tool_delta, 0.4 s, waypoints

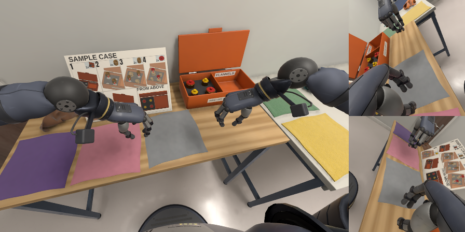R 191 383 290, 0 100 0, -99 0 12, 26, tips 15 26 125, 24 67 125, 6 67 125, -10 40 66, -21 39 59. L -118 383 242, 0 100 0, -92 0 -40, 26, tips 15 -26 124, 24 -68 125, 6 -68 125, -10 -40 66, -21 -39 59. Base. Head -8 50. Camera 1385, 0 77 64, 100 0 0

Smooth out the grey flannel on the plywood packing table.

R501499500500500500499t500500500i500500500m500500500r500500500l500500500 L500499499500500500499t500500500i500499499m500500500r500500500l500500500 B500500549
